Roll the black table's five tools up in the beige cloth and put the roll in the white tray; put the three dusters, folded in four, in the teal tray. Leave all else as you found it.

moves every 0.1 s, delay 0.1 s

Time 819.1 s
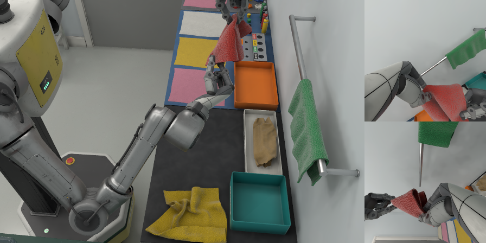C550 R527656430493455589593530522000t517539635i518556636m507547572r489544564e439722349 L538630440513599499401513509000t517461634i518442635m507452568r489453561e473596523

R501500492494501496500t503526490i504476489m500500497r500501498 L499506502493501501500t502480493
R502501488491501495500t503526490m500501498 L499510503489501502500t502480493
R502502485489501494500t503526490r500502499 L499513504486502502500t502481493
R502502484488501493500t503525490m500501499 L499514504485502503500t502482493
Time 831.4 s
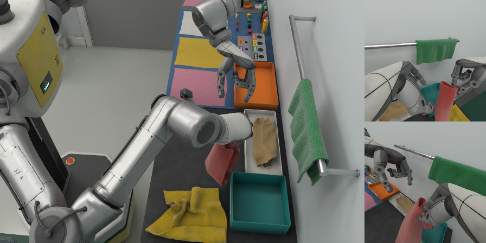C550 R534678383499592538597492523000t517540635i518556636m507549568r489547560e442670314 L540671411486580442403500525032t513483634i516416635m507453580r489457571e487635527

R499498501501487497500t503525491 L503495494500507500500
R500499502501487497500t503525490 L503495493501507500500
R499500501500487497500t503525490 L503495493501506499500
R499498501500487497500t503525490 L502495493500506499500
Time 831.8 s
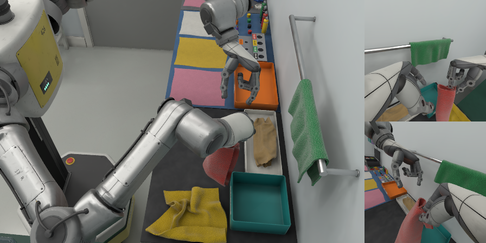C550 R534678384495592538590488541000t517540635i518556636m507549568r489547560e442671314 L542669408480581445406500534032t513483634i516416635m507453580r489457571e488638523

R499498501501487497500t503525490 L502495494500506500500
R499498502501487497500t503525491 L502495494500506500500
R499499501500488496500t503525491 L503496494500506499500
R499499501500488497500t503525491 L503496493501506499500
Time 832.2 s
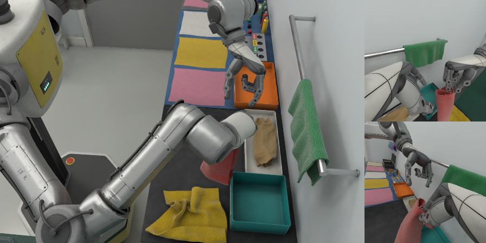C550 R534678383493592538579482559000t517540635i518556636m507549568r489547560e445671316 L543668404475581448410500544032t513483634i516416635m507453580r489457571e489641516

R499499501500489497500t503525490 L502495494501506500500
R499498501500491498500t503525490 L501496496500505500500
R499498501500494499500t503525490 L500498499
R499498502t503525490 L500498500
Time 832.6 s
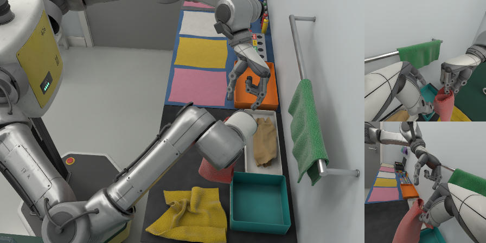C550 R534678383490593537570480569000t517540635i518556636m507549568r489547560e447671318 L544667402471582450413500550032t513483634i516416635m507453580r489457571e490643511

Rt503525491
Rt503525491
Rt503525490
Rt503525490
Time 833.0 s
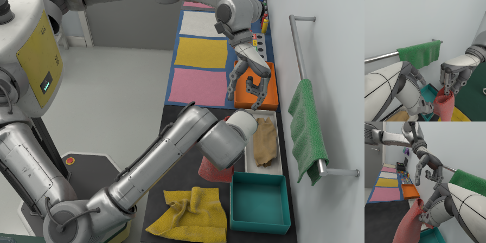C550 R534678383490593537569480569000t517540635i518556636m507549568r489547560e447671318 L544667402471582450413500550032t513483634i516416635m507453580r489457571e490643511

Rt503525490
Rt503525490
Rt503525491
Rt503525491 L498499501500501500500
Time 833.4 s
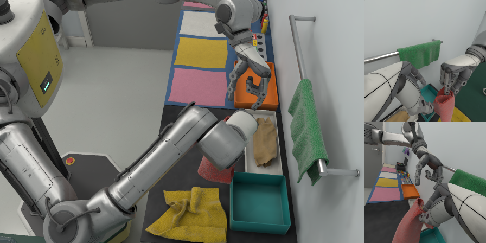C550 R534678383490593537570480569000t517540635i518556636m507549568r489547560e447671318 L544667402471582450413500550032t513483634i516416635m507453580r489457571e490643511

Rt503525491
Rt503525490
Rt503525490
Rt503525490
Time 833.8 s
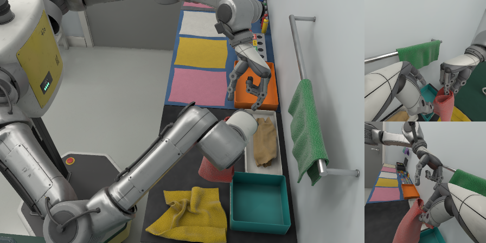C550 R534678383490593537570480569000t517540635i518556636m507549568r489547560e447671318 L544667402471582451414500551032t513483634i516416635m507453580r489457571e490643511

Rt503525490
Rt503525491 Lt500496500i500502500
Rt503525491 L497501501t501492499i501507499m500500498r500500498
Rt503525490 L495504499t500497500i500502500m500500501r500500499
Rt503525490 L493508496t500501500i500499500m500500501r500500501
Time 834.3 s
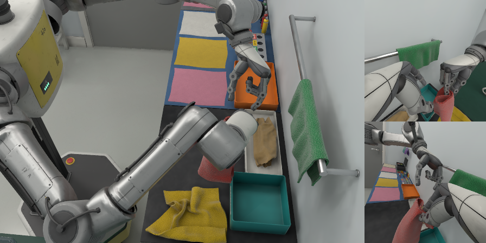C550 R534678383490593537570480569000t517540635i518556636m507549568r489547560e447671318 L544667401471582451414500550026t514478634i517420635m507453579r489457571e490643511

Rt503525490 L491512494r500500501
Rt503525490 L490514493
Rt503525491 L489515493
Rt503525491 L489516493
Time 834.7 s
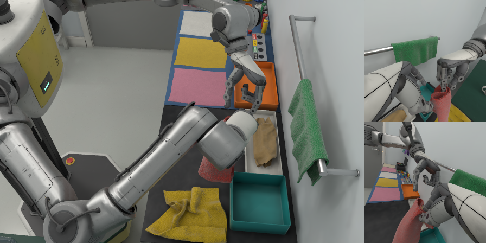C550 R534678383490593537570480569000t517540635i518556636m507549568r489547560e447671318 L541673398471582451414500551029t513481634i516417635m507453580r489457571e490646511

Rt503525491 L490516494
Rt503525490 L491513494
Rt503525490 L492510495
Rt503525490 L494506497
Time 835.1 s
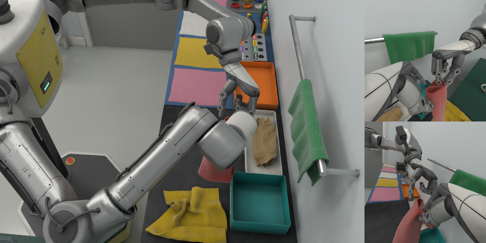C550 R534678383490593537570480569000t517540635i518556636m507549568r489547560e447671318 L537679395471582451414500551029t513481634i516417635m507453580r489457571e490648510

Rt503525490 L496502500
Rt503525491
Rt503525491 L499499502
Rt503525490
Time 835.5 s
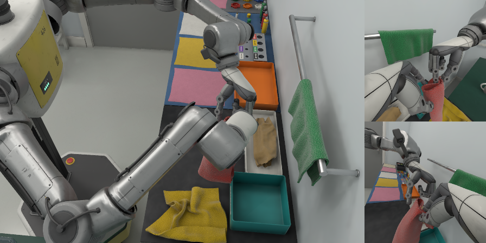C550 R534678383490593537570480569000t517540635i518556636m507549568r489547560e447671318 L536681395471582451414500550029t513481634i516417635m507453580r489457571e490649510

Rt503525490
Rt503525490
Rt503525490
Rt503525491 Lt501495500i500503500
Rt503525491 L498499501i500505500
Rt503525491 Lt501495500
Rt503525490 Lt500499500i500501500
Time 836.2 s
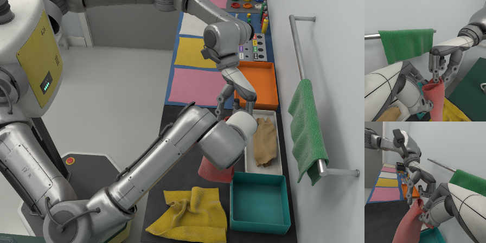C550 R534678383490593537570480569000t517540635i518556636m507549568r489547560e447671318 L536681395471582451414500551024t514477634i516421635m507453580r489457571e490649510

Rt503525490 Lt500494499i500505499m500500499r500500499
Rt503525490 Lt500499500i500501500m499500500r500500501
Rt503525490 L498499501t500497500i500503500r500501500
Rt503525491 L497499501t500502500i500500501r500500501
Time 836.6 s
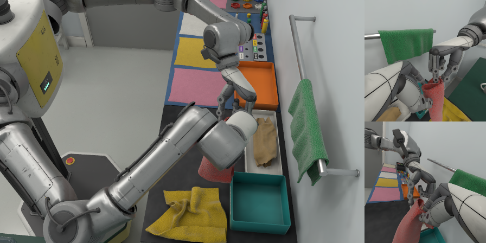C550 R534678383490593537570480569000t517540635i518556636m507549568r489547560e447671318 L536681394471582451414500551019t515474634i517423635m506453580r489457572e490649510

Rt503525491 L496499500
Rt503525490 L496499500m501500500
Rt503525490
Rt503525490 L497498500
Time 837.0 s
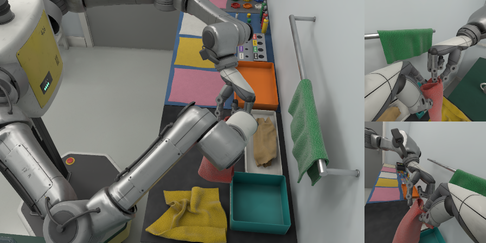C550 R534678383490593537570480569000t517540635i518556636m507549568r489547560e447671318 L535681394471582451414500551020t514475634i517423636m507453580r489457572e490648510

Rt503525490
Rt503525491 L498499501
Rt503525491
Rt503525491
Rt503525490
Rt503525490 Lt501497500i500505499
Rt503525490 Lt501496500i500506499
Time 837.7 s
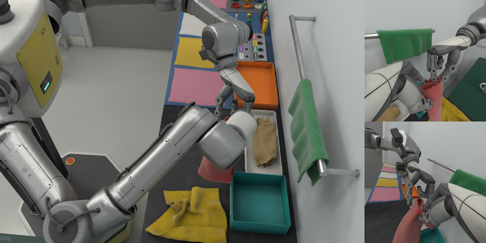C550 R534678383490593537570480569000t517540635i518556636m507549568r489547560e447671318 L535681394471582451414500551020t514475634i517424636m507453580r489457572e490648510

Rt503525490 Li500506500
Rt503525491 Lt501497500
Rt503525491 Lt501497500i500504500
Rt503525490 Li500505500
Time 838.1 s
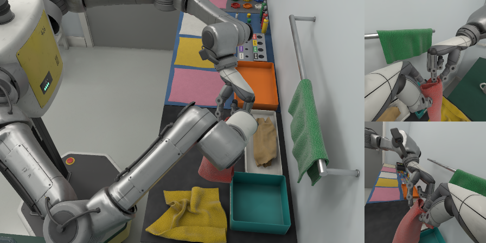C550 R534678383490593537570480569000t517539635i518556636m507549568r489547560e447671318 L535681394471582451414500551013t515471634i517430636m507453580r489457572e490648510

Rt503525490 Lt500497500i500505500
Rt503525490 Lt500497500i500505500
Rt503525490 Lt500497500i500505500
Rt503525491 Lt501497500i501505500
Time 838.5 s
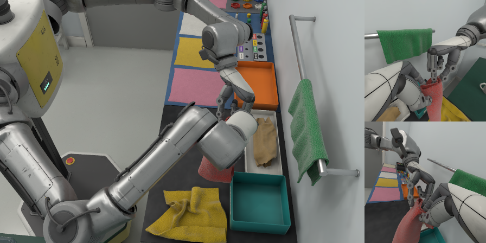C550 R534678383490593537570480569000t517539635i518556636m507549568r489547560e447671318 L535681394471582451414500551007t516468634i517435636m507453580r489457572e490648510

Rt503525491 Lt501497500i501505500
Rt503525491 Lt501497501i501506500
Rt503525490 Lt500497501i500506500
Rt503525490 Lt501496500i501506499
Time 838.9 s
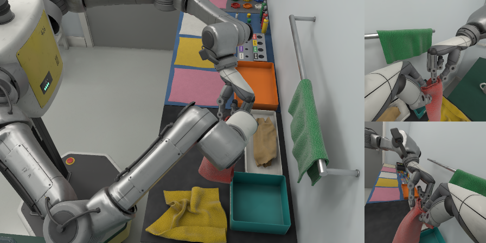C550 R534678383490593537570480569000t517540635i518556636m507549568r489547560e447671318 L535681394471582451414500551001t516464635i518441636m507453580r489457572e490648510

Rt503525490 Lt501493500i501507498
Rt503525490 Lt501492499
Rt503525491 Lt501493498i501506498r500500499
Rt503525491 Lt501486495i502514495m500500498r500500497
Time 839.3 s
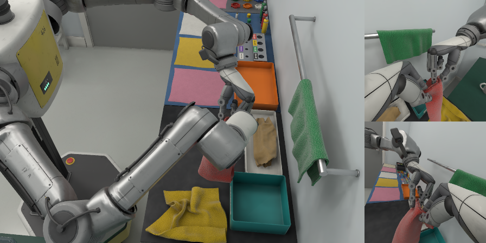C550 R534678383490593537570480569000t517539635i518556636m507549568r489547560e447671318 L535681394471582451414500551000t516463636i518443636m507453580r489457572e490648510

Rt503525491 Lt502480493i503520492m500500496
Rt503525490 Lt503477492i504520491r500500497
Rt503525490 Lt503477493m500500497r500500497
Rt503525490 Lt503477493m500500497r500500497
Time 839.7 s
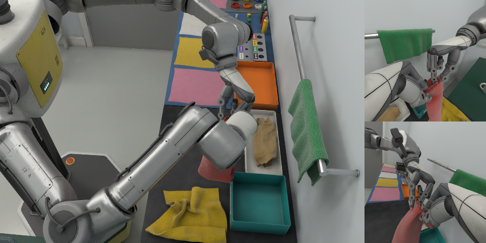C550 R534678383490593537570480569000t517540635i518556636m507549568r489547560e447671318 L535681394471582451414500551000t516463635i519445636m507453576r489457568e490648510

Rt503525490 Lt502478493m500500497r500500497
Rt503525491 Lt503479493m500500497r500500497
Rt503525491 Lt502479493m500500497r500499497
Rt503525490 Lt503479493m500500497r500499497
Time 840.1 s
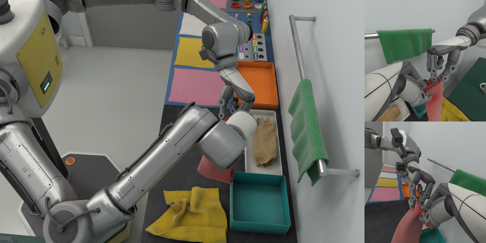C550 R534678383490593537570480569000t517539635i518556636m507549568r489547560e447671318 L535681394471582451414500551000t516462635i518444636m507453573r489456565e490648510

Rt503525490 Lt503479493m500500497r500499497
Rt503525490 Lt503479493m500499497r500499498
Rt503525490 Lt502479493
Rt503525491 Lt502479493r500498499
Rt503525491 Lt502479493m500499499
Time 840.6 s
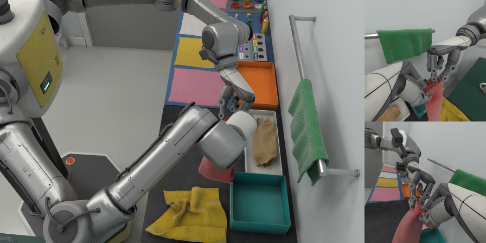C550 R534678383490593537570480569000t517539635i518556636m507549568r489547560e447671318 L535681394471582451414500551000t516462635i518444636m507452568r489454561e490648510

Rt503525491 Lt503479493
Rt503525490 Lt503479493
Rt503525490 Lt502479493
Rt503525490 Lt502479493
R499499501500501500500t503525490 L498498501500499500500t502479493
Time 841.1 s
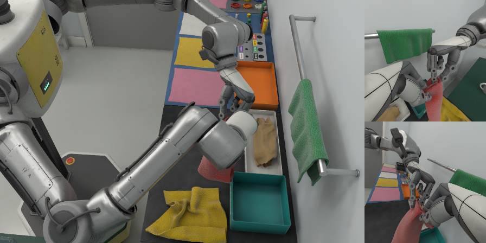C550 R534678383490593537570480569000t517540635i518556636m507549568r489547560e447671318 L535681394471582451414500551000t516462635i518444636m507451568r489453560e490648510

R499499501500503500500t503525491 L498498502500498499500t503479493
R498499500500506501500t503525491 L499498502501497499500t503479493
R498498500500509502500t503525490 L499498503502495499500t502479493
R498498500500511503500t503525490 L498498503503494499500t502479493e499485499
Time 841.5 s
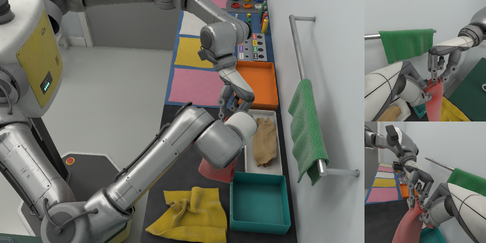C550 R534678383492592538575481563000t517539635i518556636m507549568r489547560e446672317 L535681394474583451412500547000t516462635i518444636m507451568r489453560e490645511

R498499499500512503500t503525490 L498497503503494499500t503479493
R498499499501513503500t503525491 L499496503502493499500t503479493
R498499499501513504500t503526491 L498498503502493500500t503479493
R498499500500513504500t503526491 L498498502503494499500t503479493
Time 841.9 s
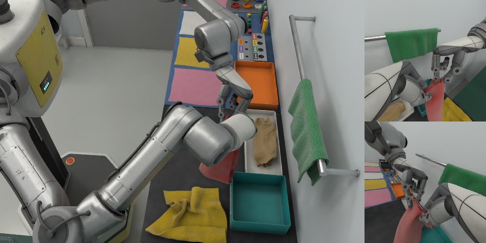C550 R534678382494592540587485548000t517539635i518556636m507549568r489547560e443671314 L535680395479585451407499538000t516462635i518444636m507451568r489453560e489638511

R499499500500513503500t503526490 L499498503503494499500t503479493
R498499499500513503500t503525490 L498497503503493499500t503479493
R498499499501513503500t503525490 L498497503503493499500t503479493
R498498499501513503500t503525490 L498497503503493499500t503479493
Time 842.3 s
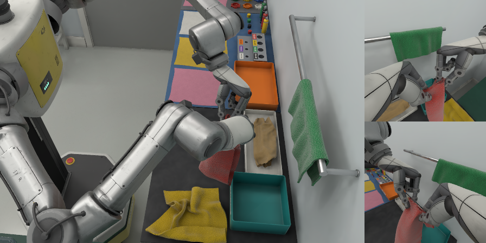C550 R534678382497591541595490530000t517540635i518556636m507549568r489547560e441671313 L535680396485587453404499529000t516462635i518444636m507451568r489453560e489632509

R498498499500513503500t503525490 L498497503503494499500t503479493
R498499499500512503500t503525490 L499498503503494499500t503479493
R499499499500512503500t503525490 L499497503502493499500t503479493
R499499499500513504500t503526490 L499497503502493499500t503479493
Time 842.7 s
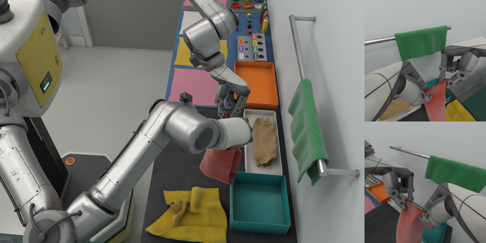C550 R534678381500591542599494512000t517539635i518556636m507549568r489547560e440670312 L535679396490589455402499519000t516462635i518444636m507451568r489453560e488627507

R498499499500513504500t503526491 L499498503503494499500t503479493
R498499500500512503500t503526491 L498498503503494499500t503479493
R498498499500510502500t503526490 L498498503502495499500t503479493
R499498500500507502500t503525490 L499498503502496500500t503479493
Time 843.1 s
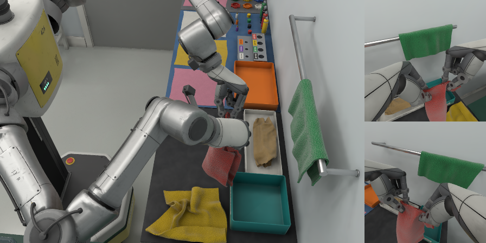C550 R534678380503590542600499494000t517540636i518556636m507549568r489547560e440670312 L535679397495590457401500511000t516462635i518444636m507451568r489453560e487623505

R499498500t503525490 L499498503501498500500t503479493
R499499500500501500500t503525490 Lt503479493
Rt503525490 Lt503479493
Rt503526490 Lt503479493
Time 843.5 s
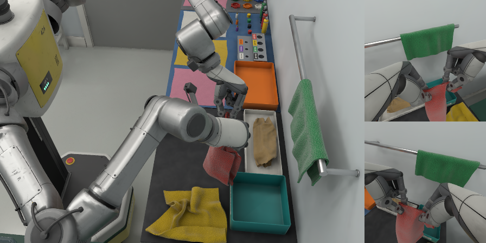C550 R534679380504590543600500491000t517539635i518556636m507549568r489547560e440670312 L535678397496591458400500509000t516462635i518444636m507451568r489453560e486623504

Rt503526490 Lt503479493
Rt503526490 Lt503479493
Rt503526490 Lt503479493
Rt503526490 Lt503479493
